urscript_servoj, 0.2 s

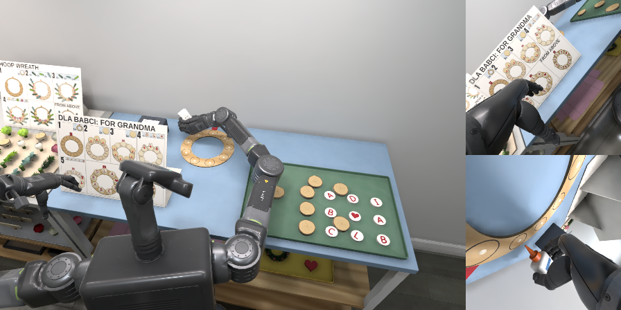R joints 104 26 -77 54 128 -48 -151, 792 -74 67, 87 42 -25, -49 80 -35, 38, tips 16 19 124, 20 72 125, 4 72 126, -12 72 121, -28 68 109. L joints 105 96 -42 130 120 -85 6, 340 310 146, 3 -3 -100, -79 61 -4, 96, tips 15 12 123, 21 -106 124, 4 -106 125, -13 -107 122, -28 -104 102. Torso joints 107. Base. Camera -246 -168 880, 70 -7 -71, -11 -99 -1
servoj([1.8088, 0.4620, -1.3412, 0.9446, 2.2357, -0.8428, -2.6428]) # right
rq_move(155) # right
set_thumb([0.016, 0.019, 0.124]) # right
set_index([0.020, 0.072, 0.125]) # right
set_middle([0.004, 0.072, 0.126]) # right
set_ring([-0.012, 0.072, 0.121]) # right
set_little([-0.028, 0.068, 0.109]) # right
servoj([1.8371, 1.6781, -0.7245, 2.2687, 2.0942, -1.4750, 0.1095]) # left
rq_move(0) # left
set_thumb([0.015, 0.012, 0.123]) # left
set_index([0.021, -0.106, 0.124]) # left
set_middle([0.004, -0.106, 0.125]) # left
set_ring([-0.013, -0.107, 0.122]) # left
set_little([-0.028, -0.104, 0.102]) # left
set_torso([0.107])
set_base([0.000, 0.000, 0.0000])

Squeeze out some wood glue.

servoj([1.8102, 0.4620, -1.3399, 0.9437, 2.2358, -0.8439, -2.6421]) # right
rq_move(195) # right
set_thumb([0.016, 0.031, 0.122]) # right
set_index([0.021, 0.065, 0.124]) # right
set_middle([0.004, 0.069, 0.125]) # right
set_ring([-0.012, 0.071, 0.121]) # right
